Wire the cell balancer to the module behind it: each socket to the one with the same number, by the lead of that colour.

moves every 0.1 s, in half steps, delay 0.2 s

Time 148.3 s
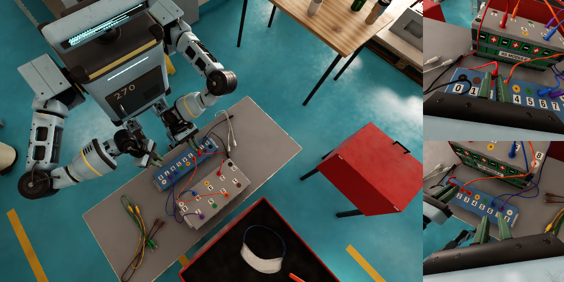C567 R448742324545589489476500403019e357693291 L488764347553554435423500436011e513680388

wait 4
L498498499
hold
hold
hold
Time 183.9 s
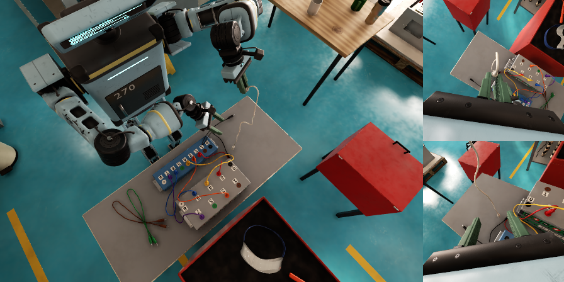C567 R515726362570570490486500401058e424670315 L533668371539588474445500417011e538644454

L495430493480548483500
L495418493480542486500
L495402496485534490500e491482514
L495392496489522494500e488466495
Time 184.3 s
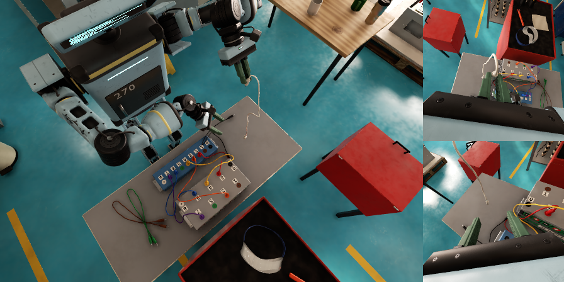C567 R515726362570570490486500401058e424670315 L532653370536577448418500442011e537645462

L497390497494510498500e485456477
L498394499498504499500e481450469
L500398500
L501424498
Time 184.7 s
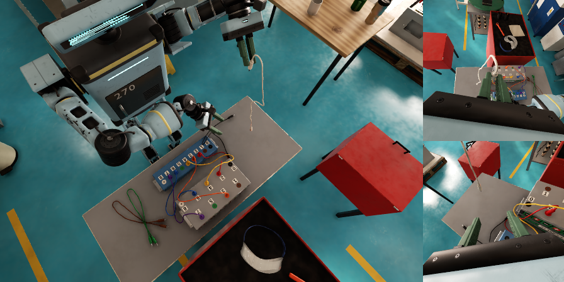C567 R515726363570570490486500401058e424670315 L531633369530571436410500457011e535639461

L500442500
L500470500
hold
hold
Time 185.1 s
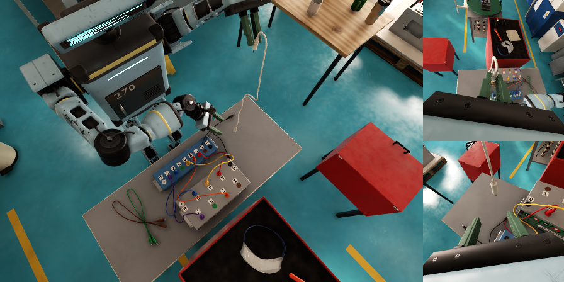C567 R515726362570570490486500401058e424670315 L531612369529571436409500458011e531630455

hold
hold
hold
hold
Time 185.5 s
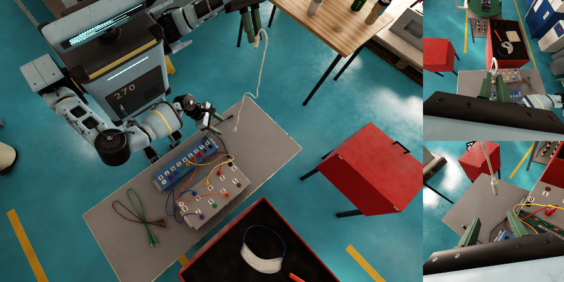C567 R515726363570570490486500401058e424670315 L531611369530571436409500458011e530629454

hold
hold
hold
hold
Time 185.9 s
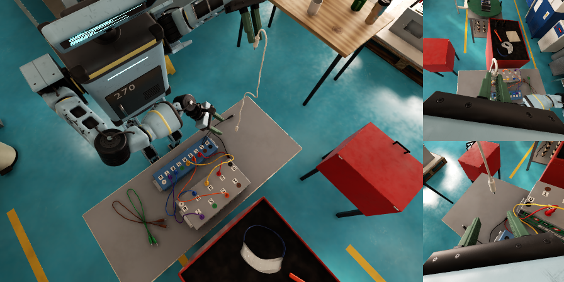C567 R515726362570570490486500401058e424670315 L531611369530571436409500458011e530629454

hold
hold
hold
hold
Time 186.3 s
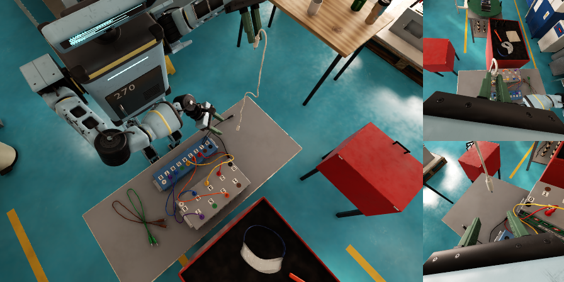C567 R515726362570570490486500401058e424670315 L531611369530571436409500458011e530629454

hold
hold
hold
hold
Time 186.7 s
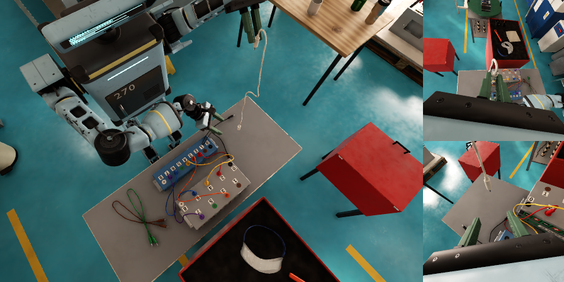C567 R515726362570570490486500401058e424670315 L531611369530571436409500458011e530629454

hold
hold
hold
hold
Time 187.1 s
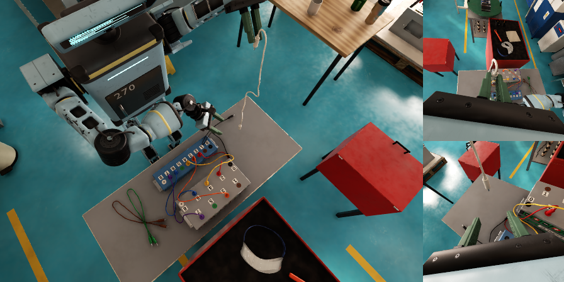C567 R515726362570570490486500401058e424670315 L531611369530571436409500458011e530629454

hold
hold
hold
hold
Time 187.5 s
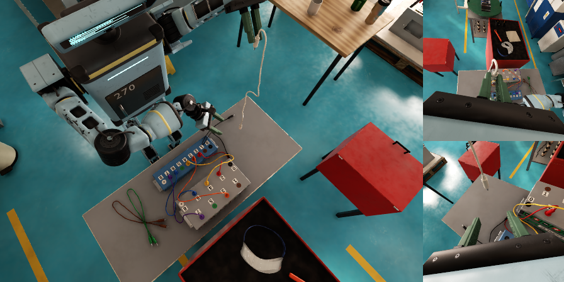C567 R515726362570570490486500401058e424670315 L531611369530571436409500458011e530629454

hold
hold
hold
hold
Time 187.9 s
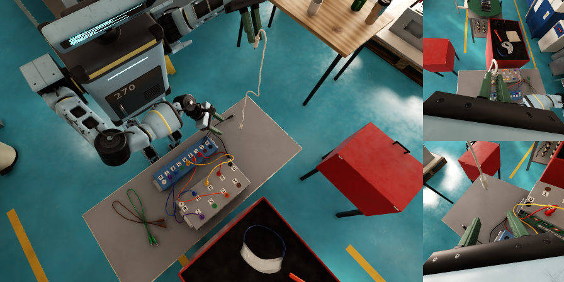C567 R515726362570570490486500401058e424670315 L531611369530571436409500458011e530629454

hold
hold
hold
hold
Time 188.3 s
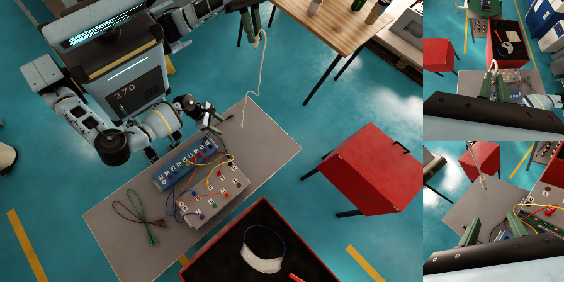C567 R515726362570570490486500401058e424670315 L531611369530571436409500458011e530629454

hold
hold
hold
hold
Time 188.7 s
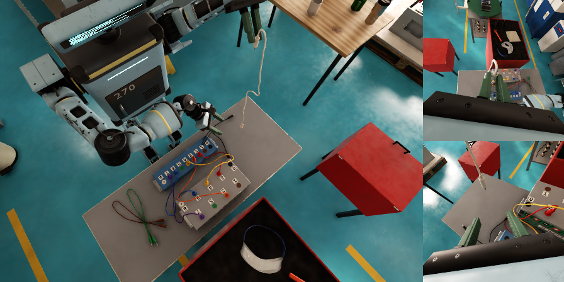C567 R515726362570570490486500401058e424670315 L531611369530571436409500458011e530629454

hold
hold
R520494501500500500497
R541488500500502500490
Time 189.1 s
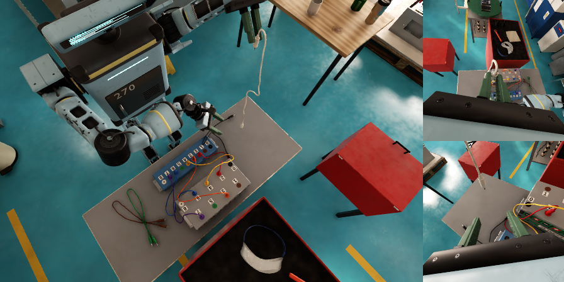C567 R515726362570570490486500401058e424670315 L531611369530571436409500458011e530629454

R561482501
R570480500498500499500e532492540
R567484498e529494540
R555490496500500497500e523502535
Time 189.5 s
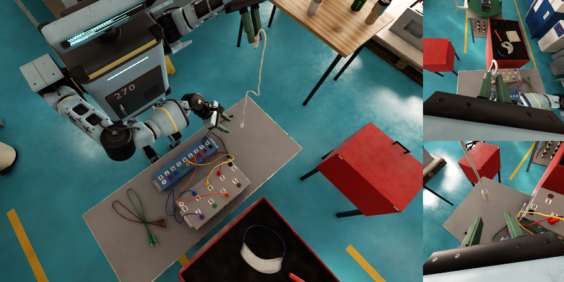C567 R525723362570570489485500401048e427670320 L531611369530571436409500458011e530629454

R545494496
R535500495500500500497
R520502498500500500500
hold
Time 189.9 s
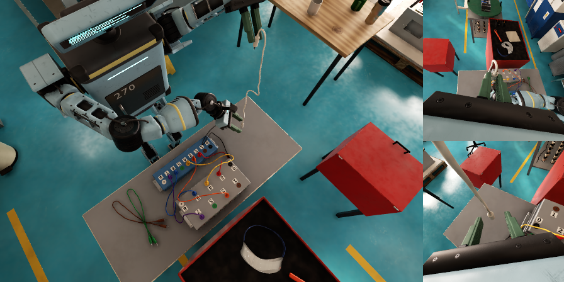C567 R537721362571570489485500401047e433670328 L531611369530571436409500458011e530629455

hold
R498498499500500500460
R498500499500500500460
R501500498500500500469
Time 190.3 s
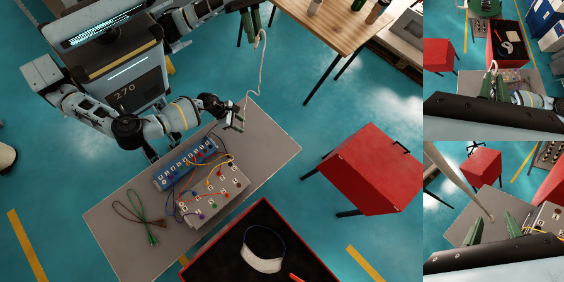C567 R539722362571570489485500401045e434671330 L531611369530571436409500458011e530629454

hold
R500500500
hold
R497500497 L500502500
R487502484500502500500 L494514495502502501500
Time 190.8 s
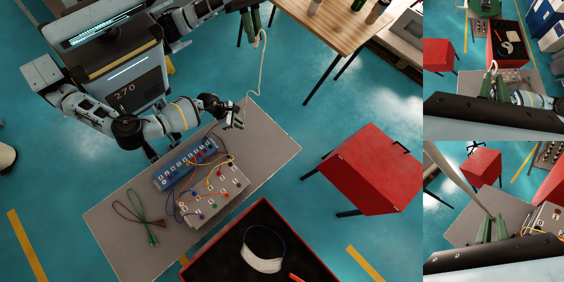C567 R539722361571570489485500401011e434671330 L531611369530571436409500458011e530629454

R473502467500506500500 L488526490503502503500
R456504446500508500500e468492450 L481538485507502504500
R447506433500510500500e457488442 L477546484509500505500
R440506428500512500500e452492439 L472554480509502505500
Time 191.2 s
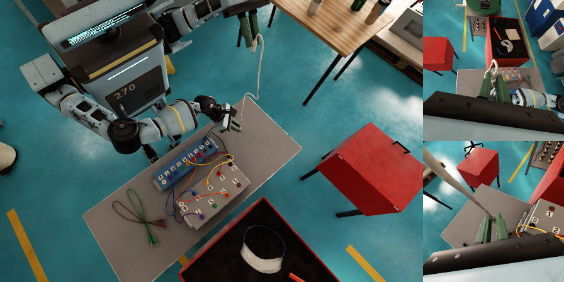C567 R534722357571569487482500402011e432670326 L529615368528572437409500459011e531630454

R439504426502514501500e449494442 L471556479509502505500
R439506426500512503500e445496447 L471562479512502505500
R440508428499512502500e444496451 L470562480512502505500
R440508428500512500500e443498453 L468564479512502505500
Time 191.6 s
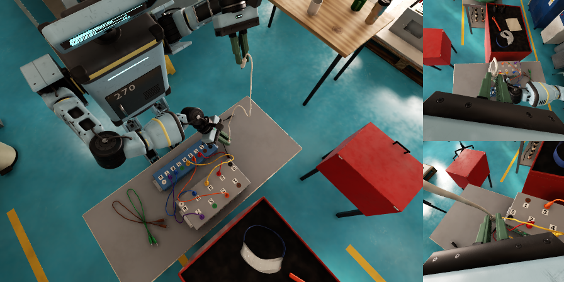C567 R521723341569570481473500404011e421669313 L523627363525578442408500460011e532632452

R439508426502512501500e439500455 L469566477512502505500
R440504425502514501500e438498459 L468564476511504506500
R440504425500514500500e437496463 L468562479511504506500
R438510428499512502500e437500466 L471564479512502505500
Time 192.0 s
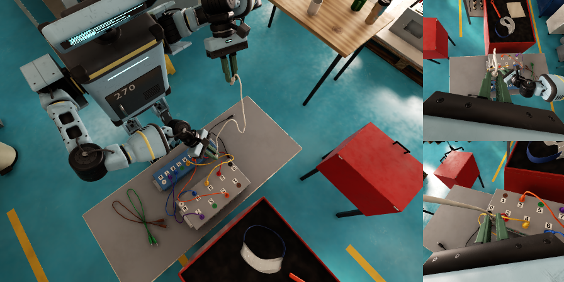C567 R508724324567570475465500406011e408668302 L517641358522583449408500461011e533635447

R439506426499512502500e435500469 L468562479512502505500
R439506426502512501500e435500472 L468564479512502505500
R439506426502512501500e432500475 L469564477512502505500
R439506426500512500500e434500479 L469562477512502505500
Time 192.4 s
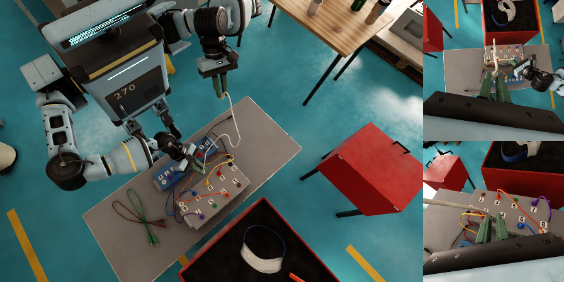C567 R495726308564570468456500410011e394668295 L510655354517588456407500463011e534637442

R440504428500512500500 L468562479512502505500
R439508426500514500500 L468566479512502505500
R442510429500512500500 L469564477509502505500e495512465
R452526442500510500500 L471560479509502505500
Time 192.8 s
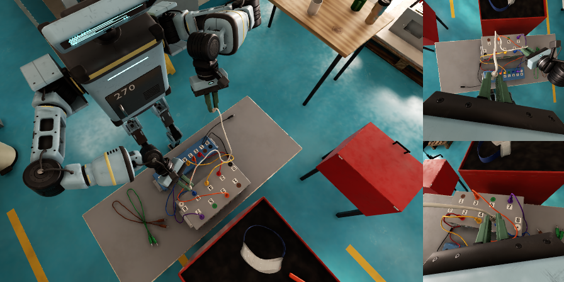C567 R483727294561571464449500414011e379668290 L504667350514592463407500464011e534640434

R466544459500508500500 L471556481510502503500
R482558480e493526499 L476552482510502503500
R495558493 L480546483507502504500
R500550500 L483536489506502502500
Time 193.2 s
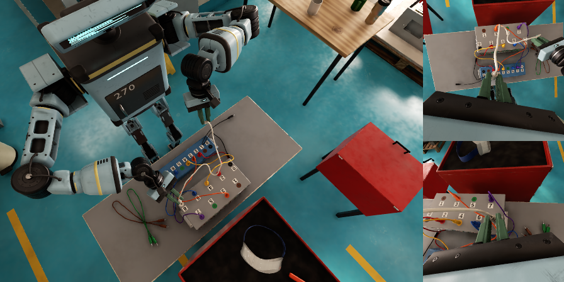C567 R472734281558571459442500419011e369672288 L496682345511595471406500466011e533643425

R499542502 L488526493506500502500
R499522502 L493514496
R500510500 L496506499
L498502499
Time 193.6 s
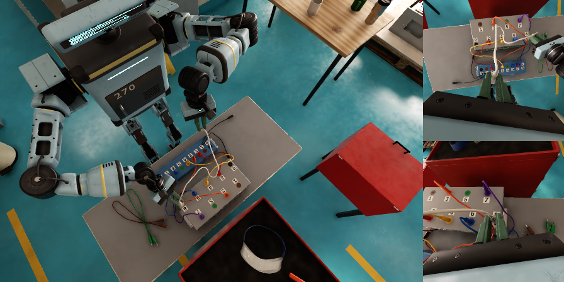C567 R471744281558571459442500419011e369678289 L493690342509597476406500466011e532646420

hold
hold
R500500500
hold
hold
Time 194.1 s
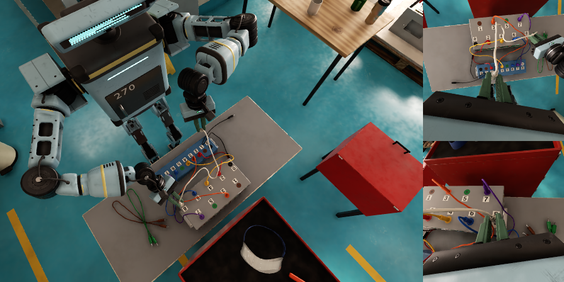C567 R471745281558571459442500419011e370679289 L493690342509597476406500466011e531647419

R500500500502500501500 L500496500
R500506503503500505500 L495486493494498498500
R501512506505500507500 L487474484488494495500
R501516506 L481458476481492492500
R500518503 L474444468475488490500
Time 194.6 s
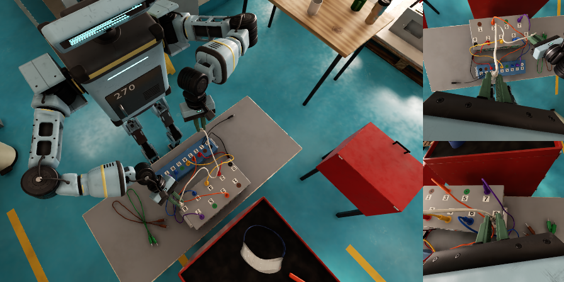C567 R471746281557572460442500419011e370678289 L492689342509596474406500466011e531646419

R500520500 L471436463472486487500
R500522500 L469430462470486486500
R499526502 L469428462470486486500e461450481
R499530502 L471428463471484484500
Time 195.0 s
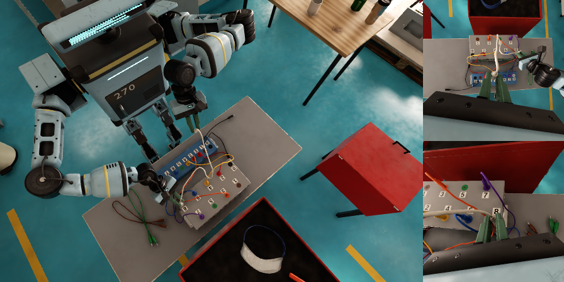C567 R472749282555573460442500419011e371680289 L488679336517591461409500459011e527639416

L475434464471486484500
L478442467476488485500
R499514502 L485454474482490488500
R499510502e507492498 L488468483486494491500
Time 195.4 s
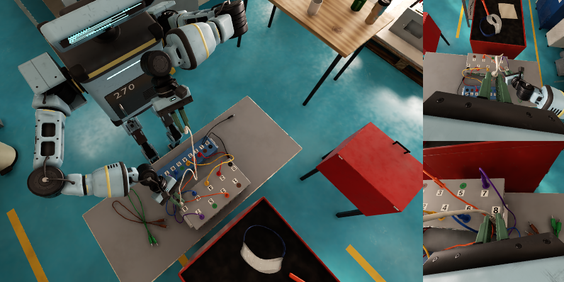C567 R471752282556572460442500419012e372682289 L481662327534575444415500448011e518629411

R499508502e507492498 L495482491
hold
hold
hold
